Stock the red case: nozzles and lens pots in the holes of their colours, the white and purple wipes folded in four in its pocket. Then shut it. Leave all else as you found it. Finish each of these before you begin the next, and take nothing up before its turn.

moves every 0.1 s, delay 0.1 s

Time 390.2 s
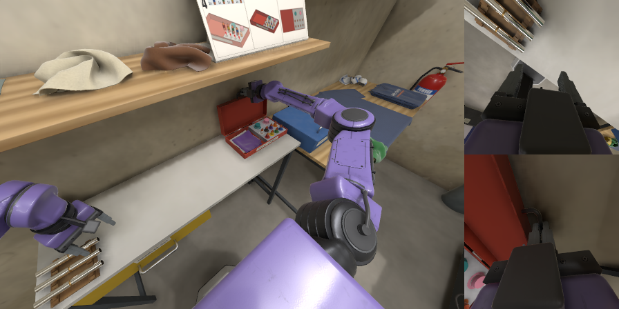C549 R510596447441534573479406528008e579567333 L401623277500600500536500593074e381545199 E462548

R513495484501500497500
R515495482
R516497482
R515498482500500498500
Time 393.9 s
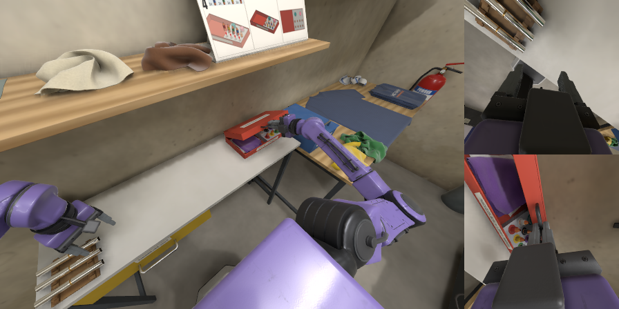C549 R544618405443543570473410533008e607604290 L401623277500600500536500593074e381545200 E462548

R509525496
R509526496
R509526497
R508526498
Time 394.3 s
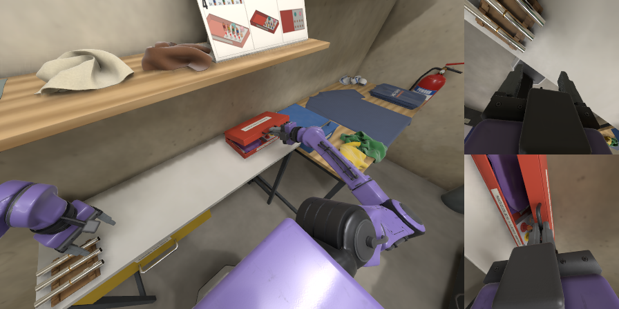C549 R546626402443543570473410533008e607608285 L401623277500600500536500593074e381545200 E462548

R507525499
R507522501e496508495
R506518502e496507497
R505513502e497506498
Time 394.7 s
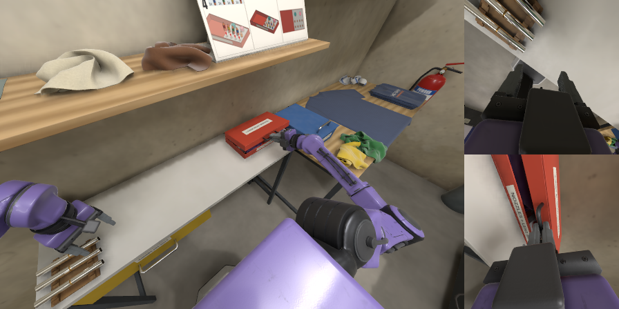C549 R548634400443543570473410533008e606610282 L401623277500600500536500593074e381545200 E462548

R504508502
R503504503
hold
hold
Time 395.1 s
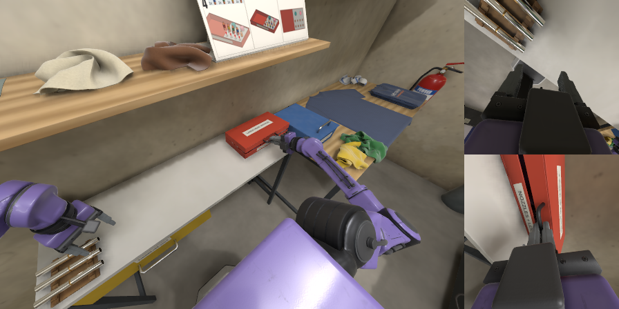C549 R549637399443543570472410533008e605612281 L401623277500600500536500593074e381545199 E462548

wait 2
R503502503e502496502
R503503503e504493502
R503504503e505491503
R503504503e505491503
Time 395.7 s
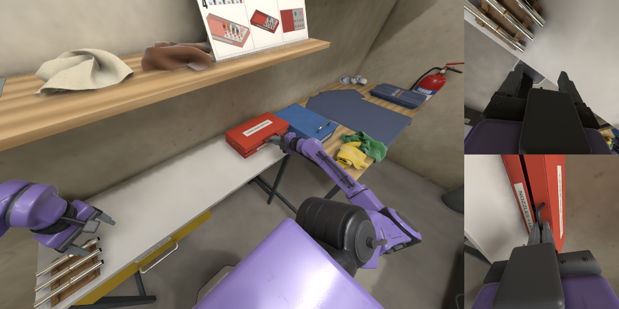C549 R549638400443543570472410533008e605611281 L401623277500600500536500593074e381545199 E462548

R503505503
R503505503
R503505503
R503504503
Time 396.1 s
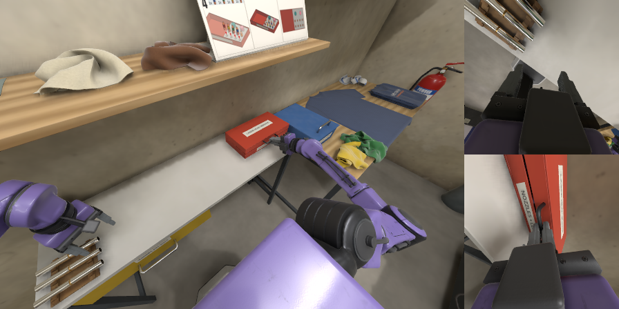C549 R549639399443543570472410533008e606609282 L401623277500600500536500593074e381545199 E462548

R503504503
R503505503
R504505503
R504507503
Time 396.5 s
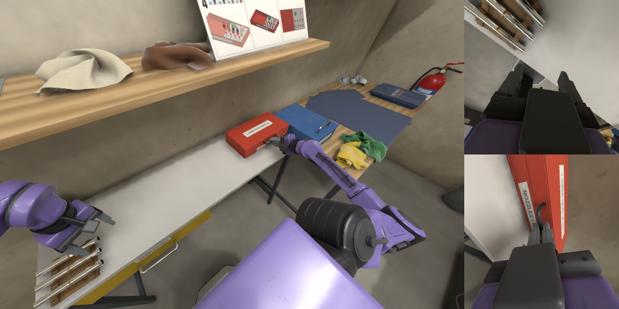C549 R549640400443543570472410533008e606610282 L401623277500600500536500593074e381545199 E462548

R501501501500500500500
R502501502
hold
hold
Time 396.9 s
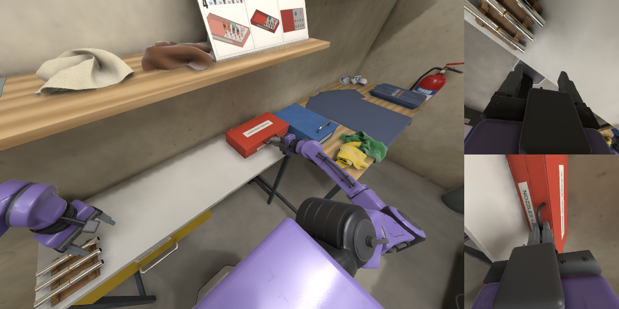C549 R549640399443543570473410533008e606610281 L401623277500600500536500593074e381545199 E462548

hold
hold
R501501501500500500500
hold
hold
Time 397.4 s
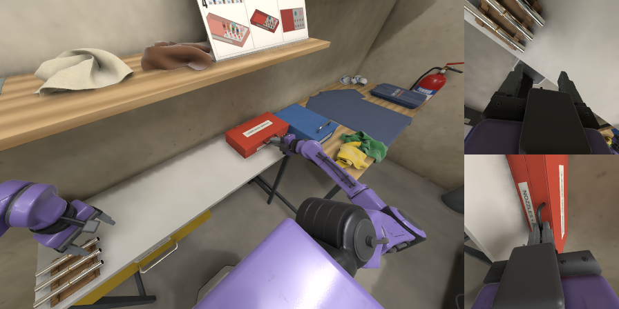C549 R549640399443543570473410533008e606610281 L401623277500600500536500593074e381545199 E462548

hold
hold
R500500500
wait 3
R500500500500500500514
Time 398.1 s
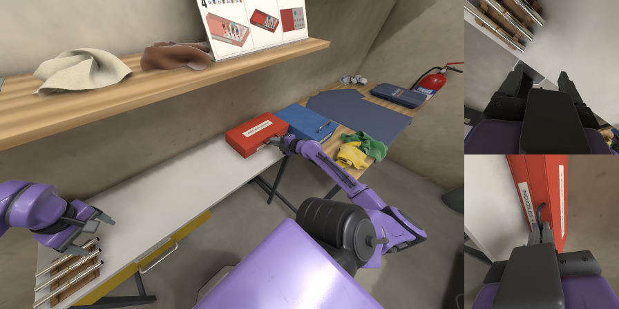C549 R548640399443543570473410533008e606610281 L401623277500600500536500593074e381545199 E462548

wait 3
R500500500
hold
R502499499500500499503
R507497496500501499500
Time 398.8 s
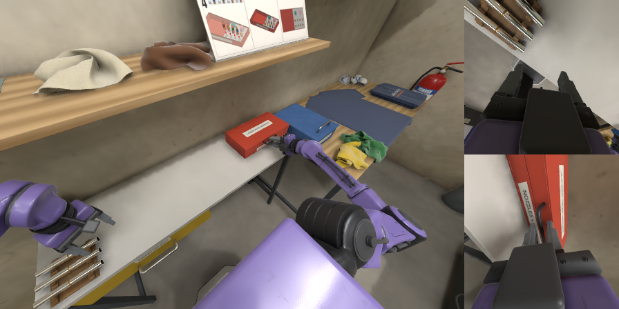C549 R549640399443543570473410533022e606610281 L401623277500600500536500593074e381545199 E462548

R512494491500501499504
R516490485e507491482
R516486480499500499515e511483480
R515482479498500498500e514472482
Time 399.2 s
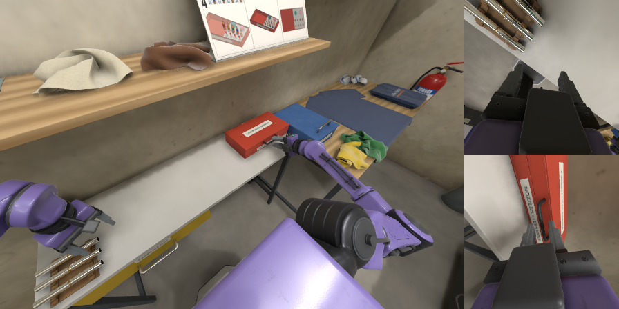C549 R552638396444543570472410533029e607608277 L401623277500600500536500593074e381545199 E462548

R512478480496500497519e514468485
R510475483495500496500e512468489
R508475484494500495515
R507476486494500495500
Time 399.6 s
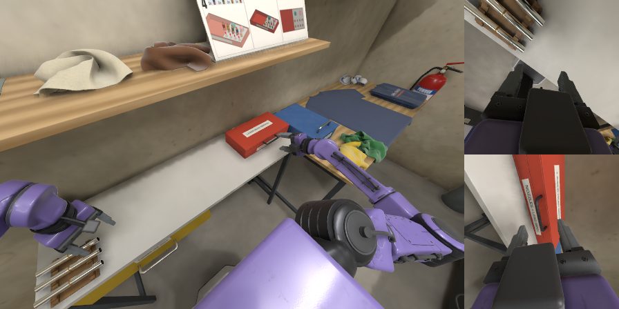C549 R557631389446548569469412537063e612598272 L401623277500600500536500593074e381545199 E462548

R506479488494500496507
R505484491496501497500
R503489494497500498500
hold
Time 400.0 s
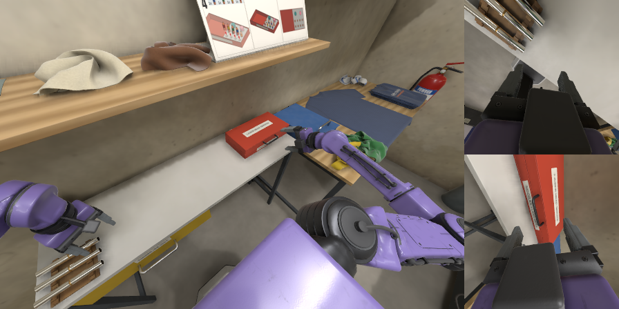C549 R560624385449555566465417543085e614591269 L401623277500600500536500593074e381545199 E462548

hold
hold
hold
hold
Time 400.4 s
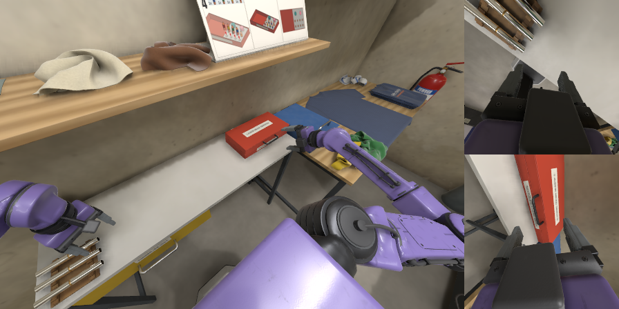C549 R560622384449557565464418544085e615590269 L401623277500600500536500593074e381545199 E462548

hold
hold
hold
hold
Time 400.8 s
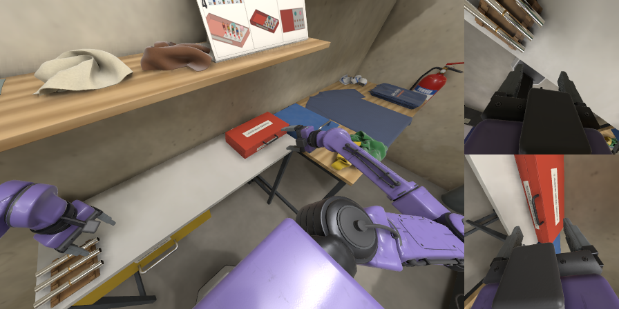C549 R560622384449557565464418544085e615590269 L401623277500600500536500593074e381545199 E462548

hold
hold
hold
hold
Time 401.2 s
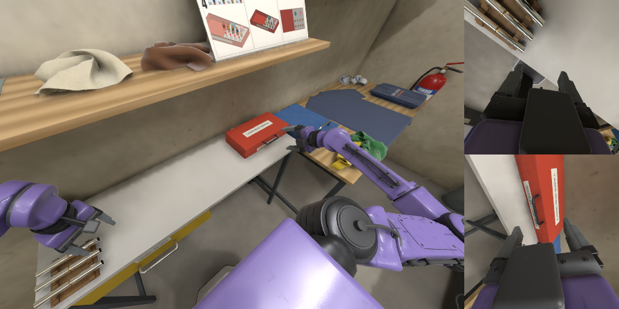C549 R560622384449557565464418544085e615590269 L401623277500600500536500593074e381545199 E462548

done
